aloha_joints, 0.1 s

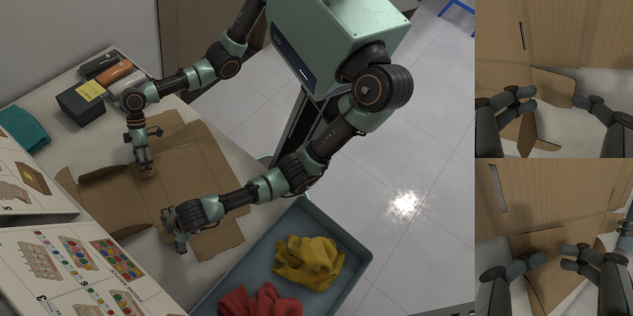R joints 20 -4 66 34 -76 -97, 557 -59 25, 16 60 -78, -9 80 60, 16, tips 0 -17 130, 12 15 131, -12 16 130. L joints 17 0 79 13 -86 -91, 552 190 30, 18 -22 -96, 3 98 -21, 47, tips 0 33 129, 12 -31 131, -12 -31 131. Torso joints 801. Base. Camera 642 524 1080, -32 -40 -86, -89 45 12
[0.299, 0.003, 1.376, 0.219, -1.495, -1.580, 0.37, 0.000, 0.033, 0.129, 0.012, -0.031, 0.131, -0.012, -0.031, 0.131, 0.342, -0.075, 1.158, 0.594, -1.332, -1.685, 0.13, 0.000, -0.017, 0.130, 0.012, 0.015, 0.131, -0.012, 0.016, 0.130, 0.801, 0.000, 0.000, 0.000]

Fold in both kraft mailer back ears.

[0.303, 0.003, 1.401, 0.258, -1.527, -1.576, 0.25, 0.000, 0.029, 0.129, 0.012, -0.031, 0.131, -0.012, -0.031, 0.131, 0.344, -0.066, 1.128, 0.618, -1.320, -1.699, 0.18, 0.000, -0.024, 0.133, 0.012, 0.016, 0.131, -0.012, 0.016, 0.131, 0.801, 0.000, 0.000, 0.000]
